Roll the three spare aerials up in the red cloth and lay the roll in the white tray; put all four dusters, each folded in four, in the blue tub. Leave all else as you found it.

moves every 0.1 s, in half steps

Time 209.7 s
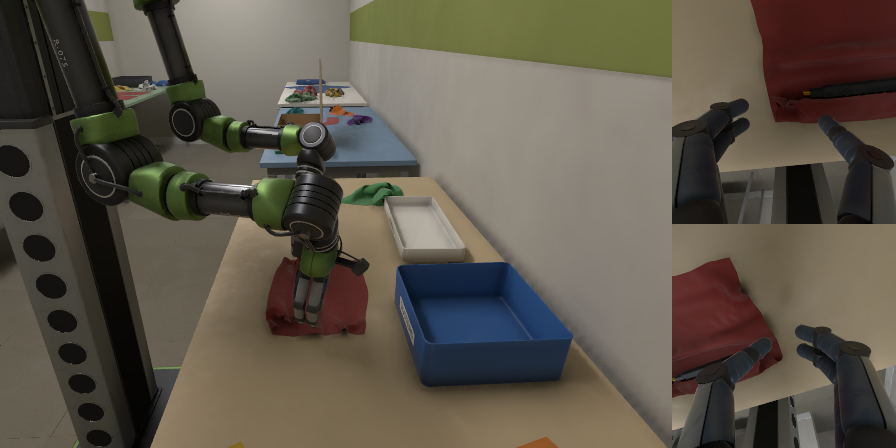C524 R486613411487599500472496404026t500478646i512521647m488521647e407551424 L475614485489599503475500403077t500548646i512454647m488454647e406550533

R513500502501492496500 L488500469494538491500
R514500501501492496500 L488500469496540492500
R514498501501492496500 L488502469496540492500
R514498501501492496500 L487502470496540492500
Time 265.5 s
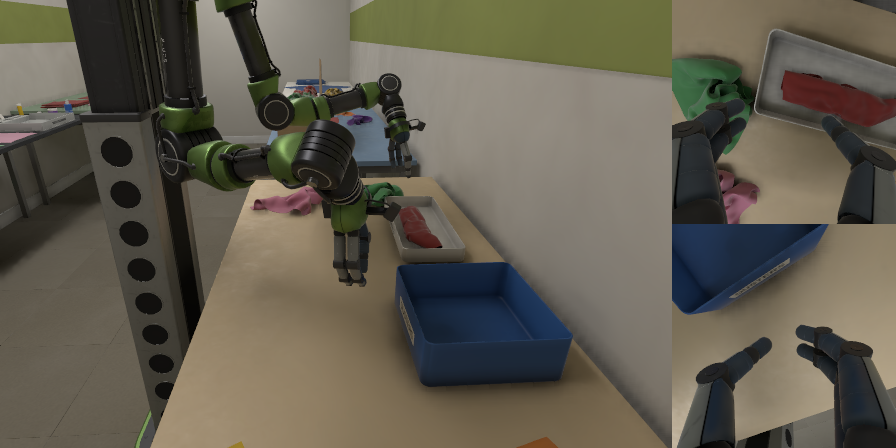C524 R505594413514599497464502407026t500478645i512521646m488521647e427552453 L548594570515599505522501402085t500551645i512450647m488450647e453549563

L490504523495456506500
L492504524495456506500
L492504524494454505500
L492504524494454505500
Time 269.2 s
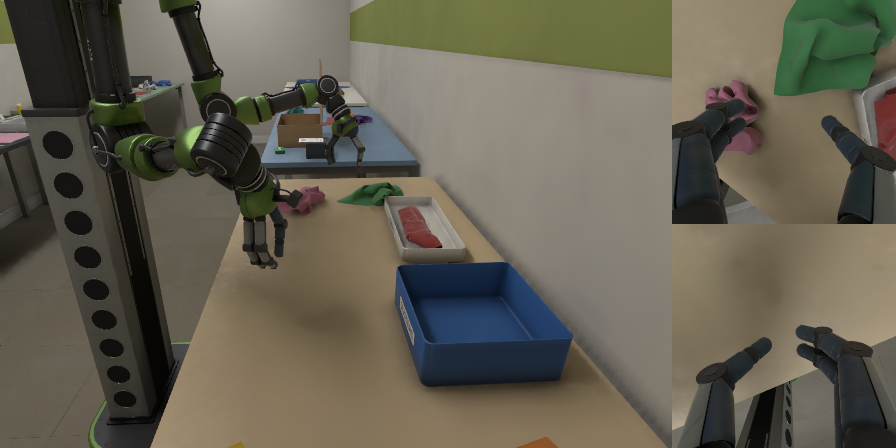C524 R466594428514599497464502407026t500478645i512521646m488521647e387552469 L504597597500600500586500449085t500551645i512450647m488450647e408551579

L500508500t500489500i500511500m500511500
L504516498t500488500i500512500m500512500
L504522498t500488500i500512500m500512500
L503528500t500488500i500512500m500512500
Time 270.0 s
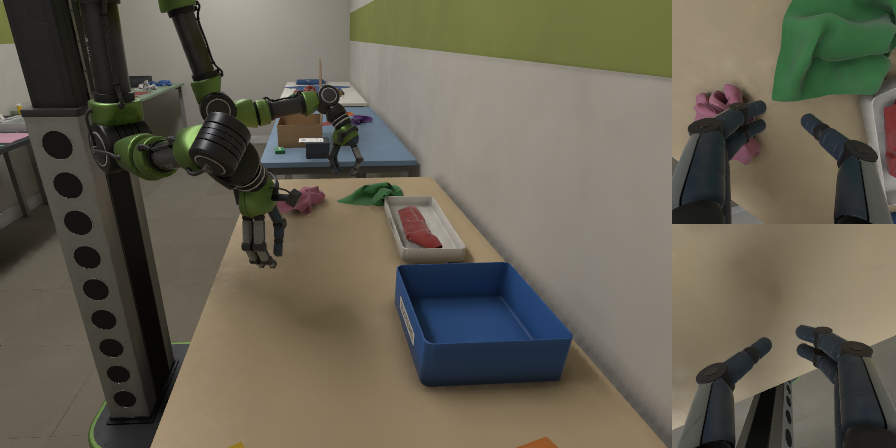C524 R466594428514599497464502407026t500478645i512521646m488521647e387552469 L505605598500600500586500449035t500526646i512474647m488474647e408551579

L506546499t500498500i500502500m500503500
L504546501t500495499i500504499m500504499
L504546501t500486496i500512497m500512497
L502546501498498499500t500498500i500502500m500502500
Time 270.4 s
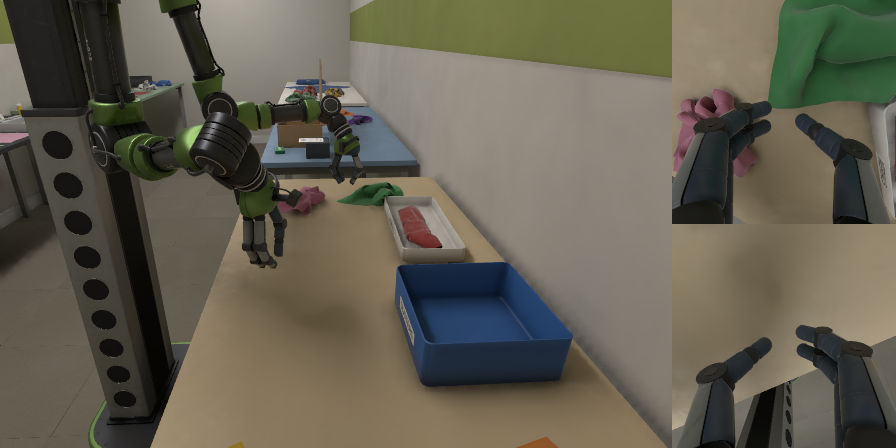C524 R466594428514599497464502407026t500478645i512521646m488521647e387552469 L506613598500600500586500449021t500519644i512480646m488481646e410550579

L502544501t500491497i500508498m500509498
L500542500t500507503i500496502m500495502
L500538500m500496501
L498532499
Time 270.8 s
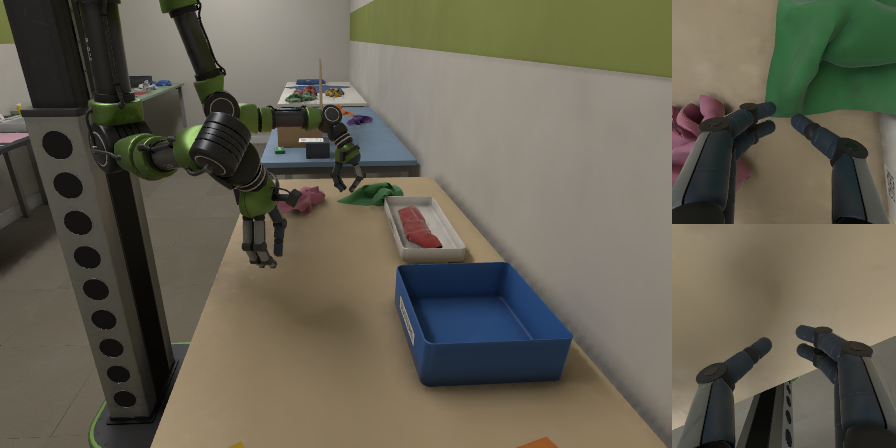C524 R466594428514599497464502407026t500478645i512521646m488521647e387552469 L507620598500600499586500449020t500518645i512482646m488482646e411550580

L498526499
L498520499
L498514499
L497508500
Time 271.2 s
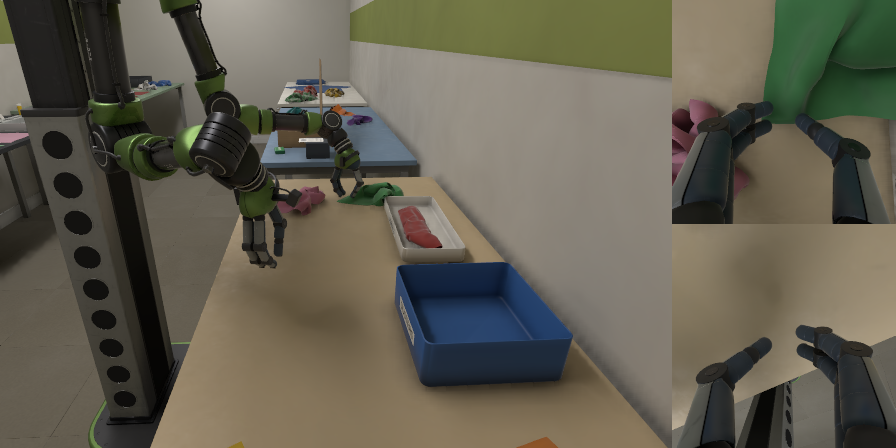C524 R466594428514599497464502407026t500478645i512521646m488521647e387552469 L507624598500600499586500449025t500521646i512480647m488480646e412550580

hold
hold
hold
L498508499
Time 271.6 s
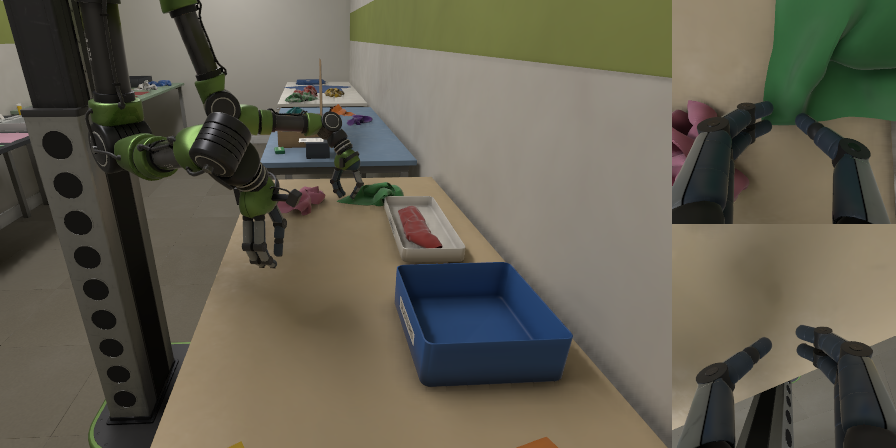C524 R466594428514599497464502407026t500478645i512521646m488521647e387552469 L507625598500600499586499449025t500521646i512480647m488480646e412550580

L498514499
L498514499
hold
hold
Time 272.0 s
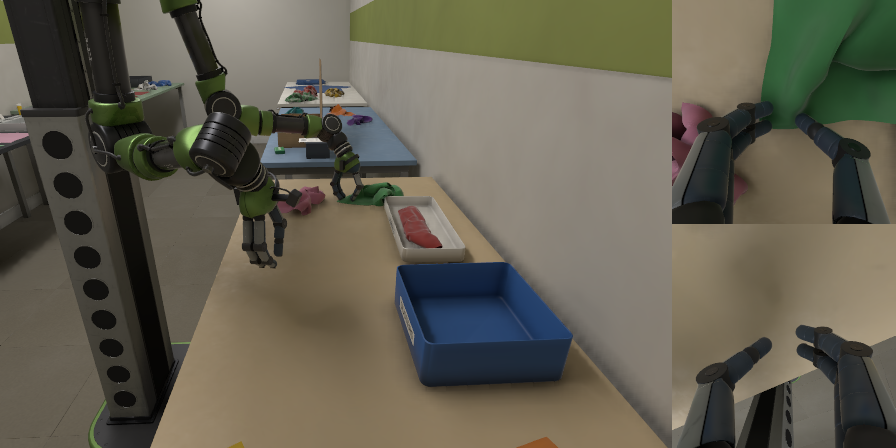C524 R466594428514599497464502407026t500478645i512521646m488521647e387552469 L507627598500600500586499449025t500521646i512480647m488480646e412550580

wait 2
L497500500
L497502500
L499504502
L500506500
L500506500
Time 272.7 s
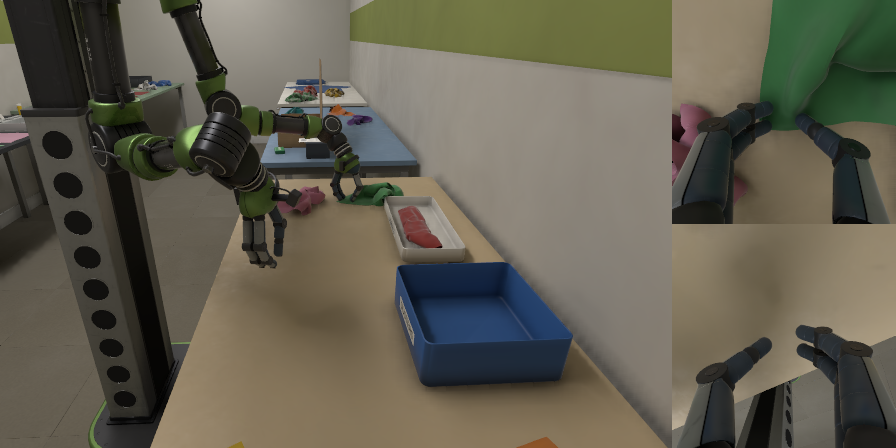C524 R466594428514599497464502407026t500478645i512521646m488521647e387552469 L507628598500600499586499449025t500521646i512480647m488480646e412550580

L498506499
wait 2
Lt500501500
hold
L497506500m500500501
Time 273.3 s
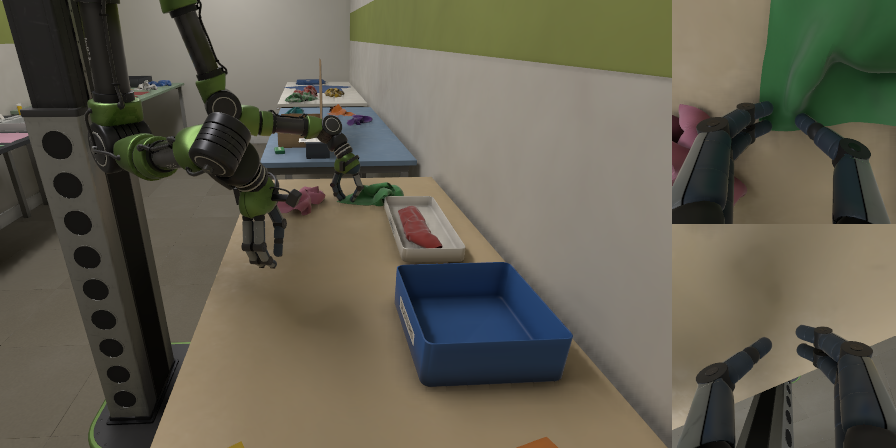C524 R466594428514599497464502407026t500478645i512521646m488521647e387552469 L507628598500600500586500449025t500521645i512480646m488480646e413550580

hold
Lt500497500i500503500m500503500
L500506497t500495500i500504500m500505500
L502504497i500504500
L502504497t500496500i500504500m500504500
L502504497t500496500i500504500m500504500
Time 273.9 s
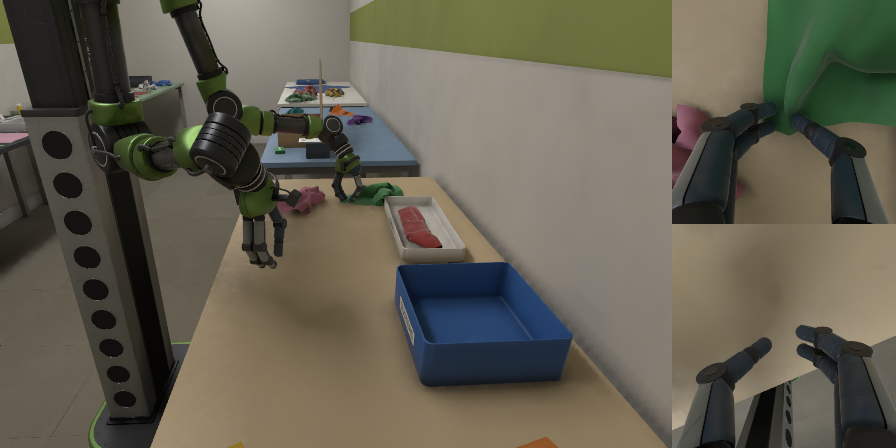C524 R466594428514599497464502407026t500478645i512521646m488521647e387552469 L508628597500600500586499449015t500516645i512484646m488484646e413549580

L502504497t500496500m500504500
L504504495t500496501i500504501m500504501
L504504495t500496501i500504501m500504501
Lt500496500i500504500m500504500
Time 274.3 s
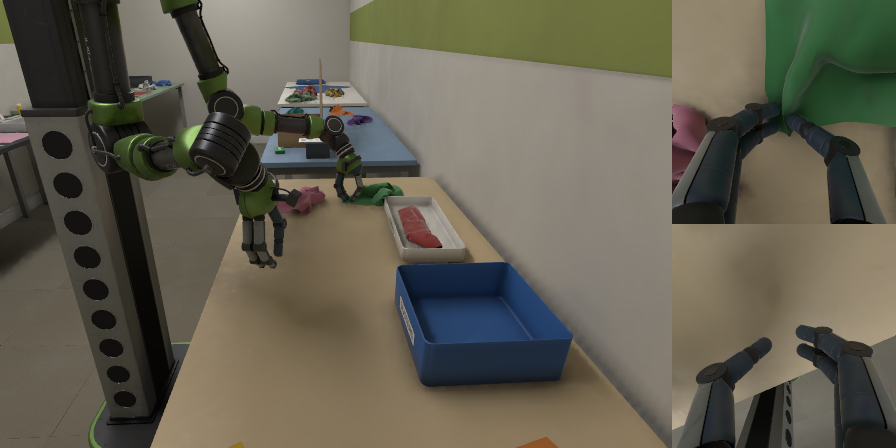C524 R466594428514599497464502407026t500478645i512521646m488521647e387552469 L509628597501600500586499449006t500511646i512488647m488489647e414549580

L500504497t500495500i500505500m500505500
Lt500495500i500505500m500505500
L498504499t500495500
Lt500495500i500505500m500505500
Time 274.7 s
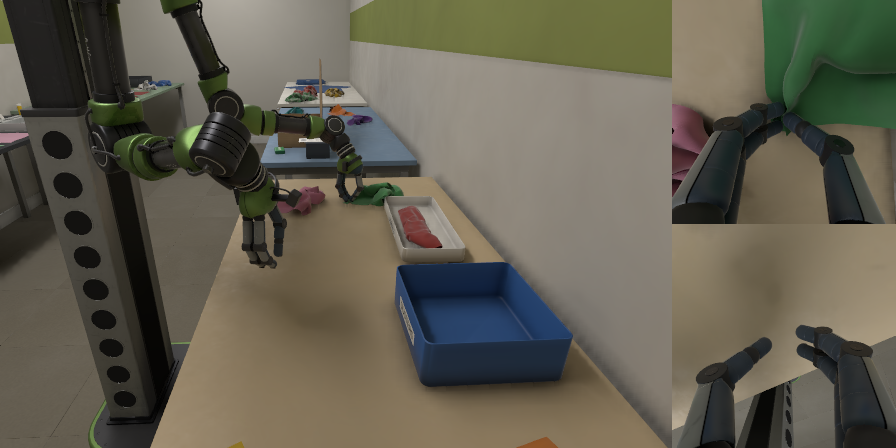C524 R466594428514599497464502407026t500478645i512521646m488521647e387552469 L509628596501600500586499449000t500507646i512492647m488492647e414549580

Lt500499499i500506499m500506499
Li500507499m500504499
L496508499t500497499i500503499
Lt500486494i500509496m500510496
Lt500476487i500516491m500517491
Lt500470481i500523487m500523487
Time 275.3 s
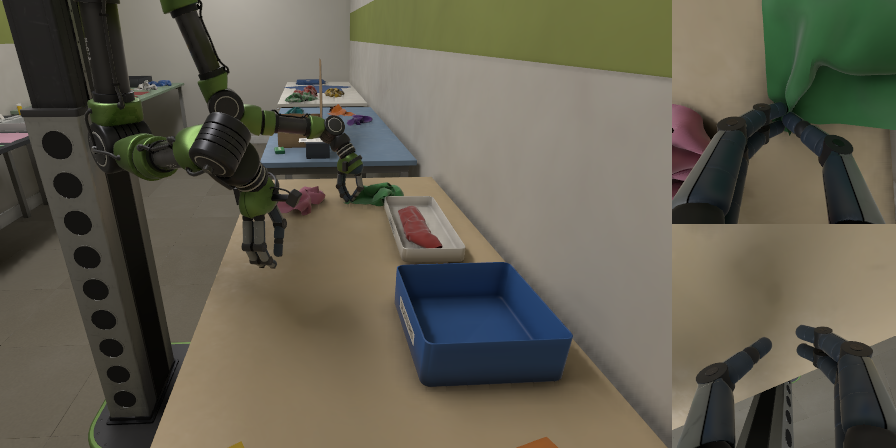C524 R466594428514599497464502407026t500478645i512521646m488521647e387552469 L509628596501600500586499449000t500506646i512495647m488495647e415549580

hold
Li500521488
Lt500473483
hold
L496498499
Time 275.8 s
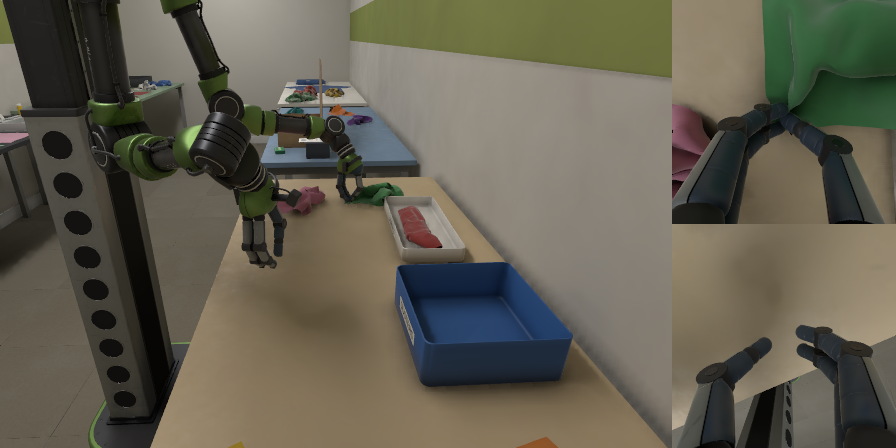C524 R466594428514599497464502407026t500478645i512521646m488521647e387552469 L509628596501600499586499449000t500505645i512496646m488495646e415549580

L496486499501502498500
L496468499502506497500
L497448500501508496500
L497428500500510493500
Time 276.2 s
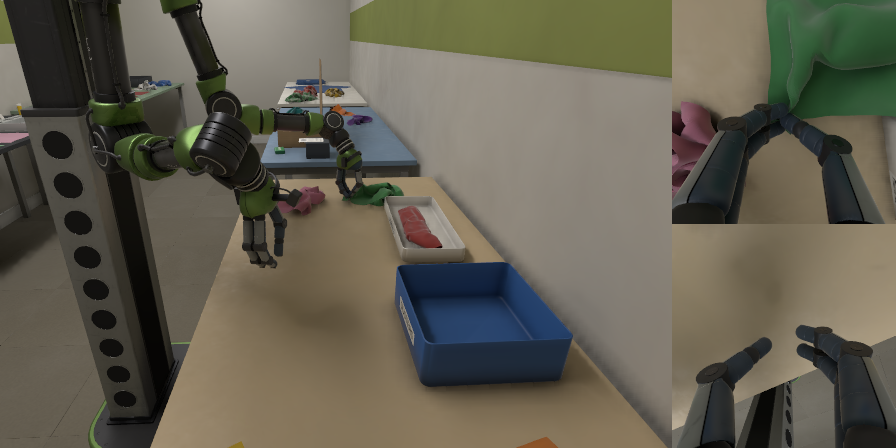C524 R466594428514599497464502407026t500478645i512521646m488521647e387552469 L509623596502600500585498447000t500504645i512496646m488495646e413550580

L496410502502512491500
L497394500501514488500
L498382499501516488500
L502374497502518487500
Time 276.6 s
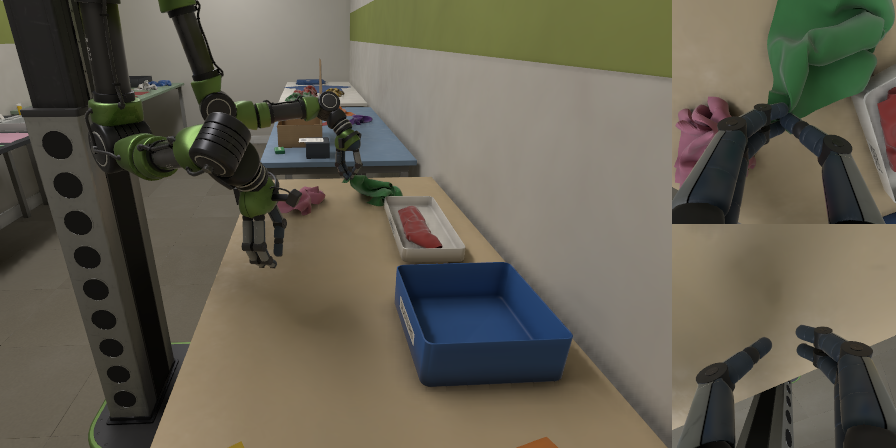C524 R466594428514599497464502407026t500478645i512521646m488521647e387552469 L509605596509600501580493440000t500504645i512496646m488495646e409551579

L506372495504518485500
L509372492504520481500
L510372490504520481500
L513372490506522479500
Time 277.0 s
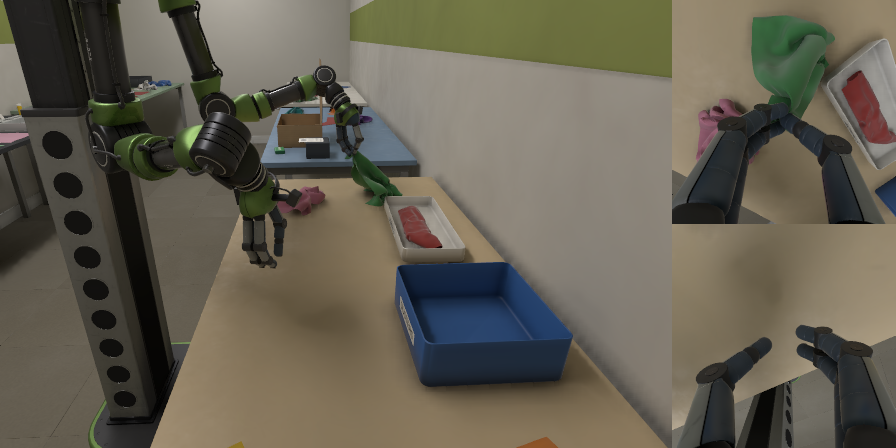C524 R466594428514599497464502407026t500478645i512521646m488521647e387552469 L511584595519598502572487431000t500504645i512496646m488495646e408551579

L513370490506522479500
L514372488506522479500
L514372485506522479500
L512376477504522478500
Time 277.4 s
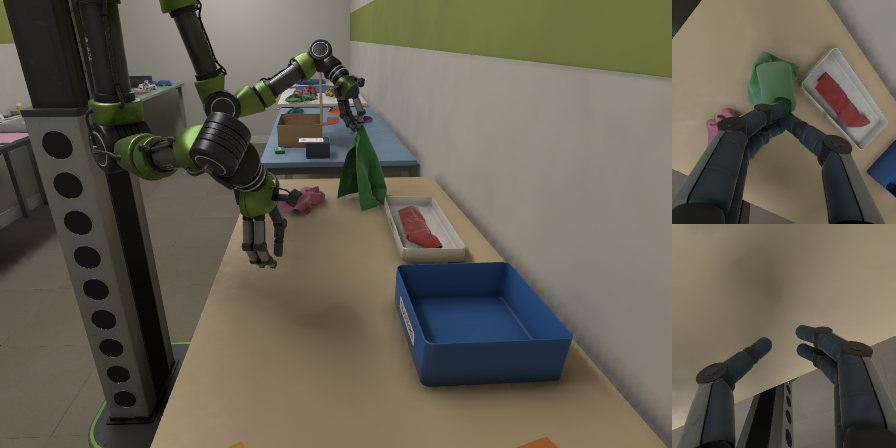C524 R466594428514599497464502407026t500478645i512521646m488521647e387552469 L514563593531595502561482423000t500504645i512496646m488495647e411550580

L509380462505524476500
L508384446505526476500
L507390435504526475500
L507392430504526475500
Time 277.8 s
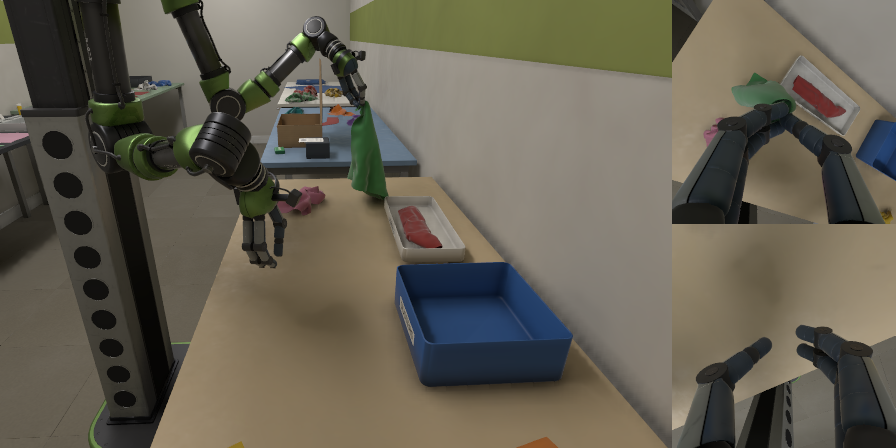C524 R466594428514599497464502407026t500478645i512521646m488521647e387552469 L516544584544590499546477414000t500504645i512496646m488495647e416549580

L507394428504526475500
L505398424504526475500
L499408414502528477500
L492426404503526480500
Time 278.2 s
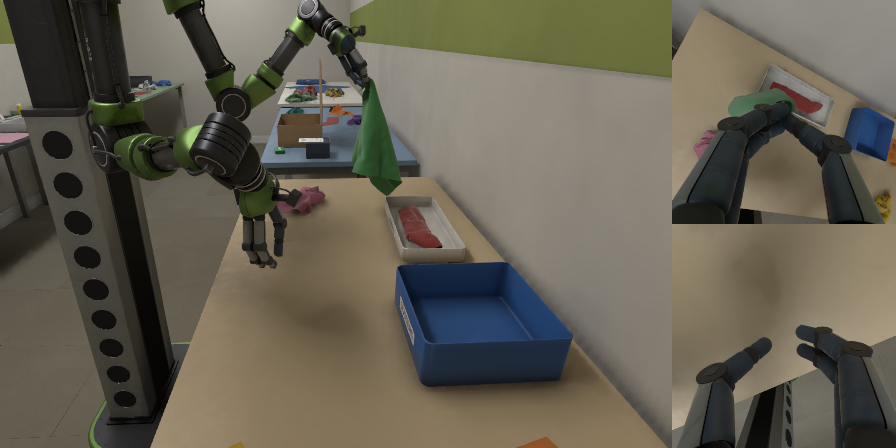C524 R466594428514599497464502407026t500478645i512521646m488521647e387552469 L517528571555583494529473408000t500504644i512496646m488495647e421547579

L485450391502524484500
L477470380501522488500
L473482377500520490500
L472486381502520491500
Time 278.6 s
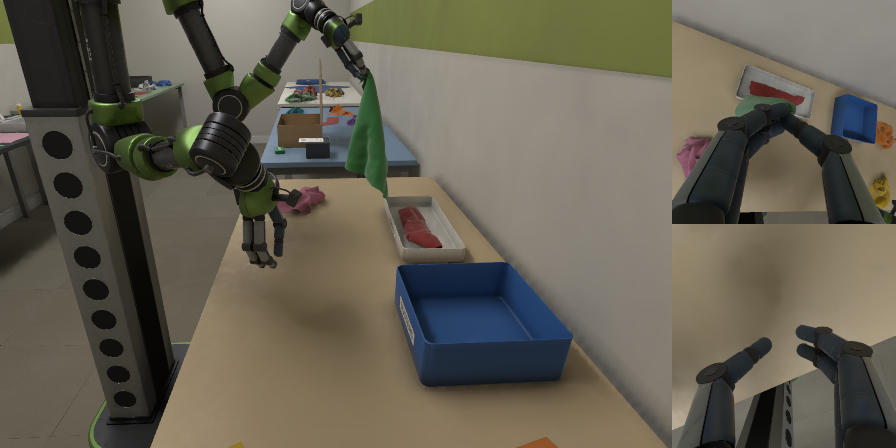C524 R466594428514599497464502407026t500478645i512521646m488521647e387552469 L514523552560579488516473405000t500504644i512496646m488495647e421547574

L473488390500518493500
L477490405500516493500
L480492420499514494500
L483494437
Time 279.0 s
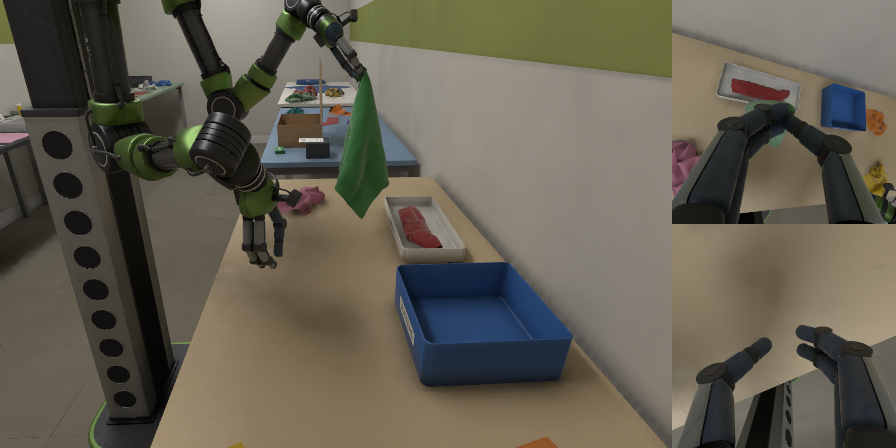C524 R466594428514599497464502407026t500478645i512521646m488521647e387552469 L511521536561577483507473404000t500504644i512496646m488495647e419548570

L486494452500508497500
L490496467500506497500
L493496482
hold
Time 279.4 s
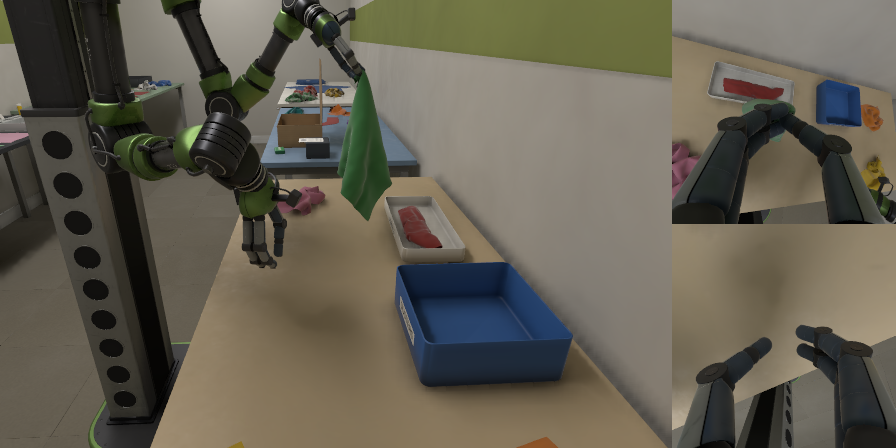C524 R466594428514599497464502407026t500478645i512521646m488521647e387552469 L510521530562577481504473404000t500504644i512496646m488495647e419548568

hold
hold
hold
hold
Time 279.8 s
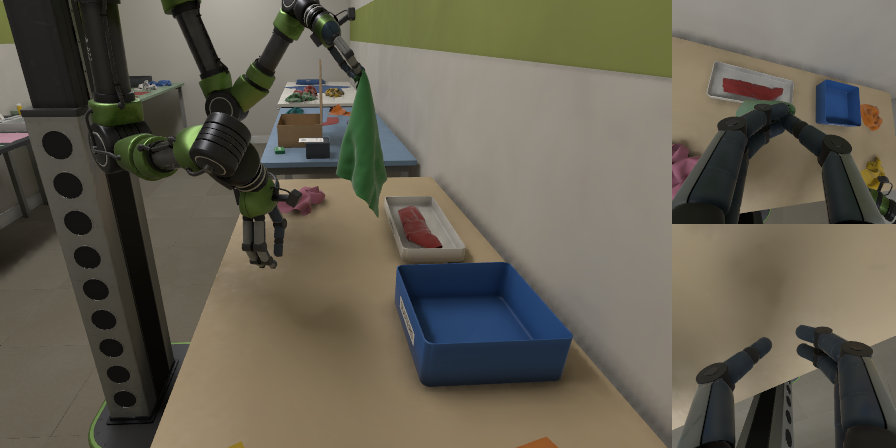C524 R466594428514599497464502407026t500478645i512521646m488521647e387552469 L510521530562576481504473404000t500504644i512496646m488495647e419548568

hold
hold
hold
hold
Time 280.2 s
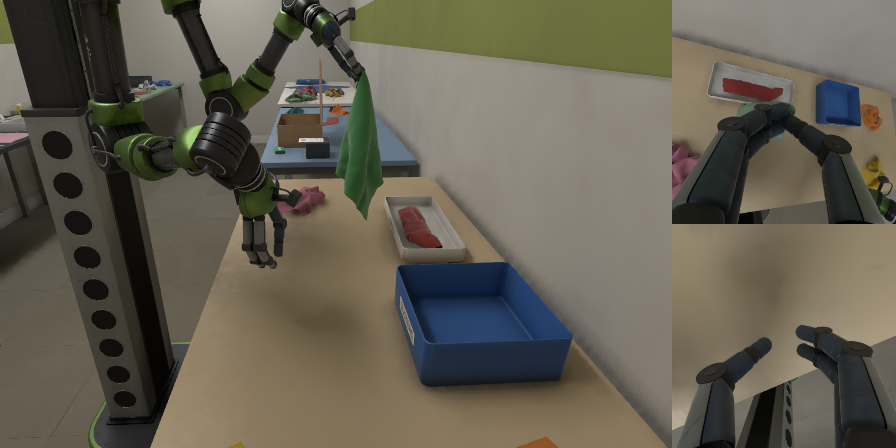C524 R466594428514599497464502407026t500478645i512521646m488521647e387552469 L510521530562576481504473404000t500504644i512496646m488495647e419548568

hold
hold
hold
hold
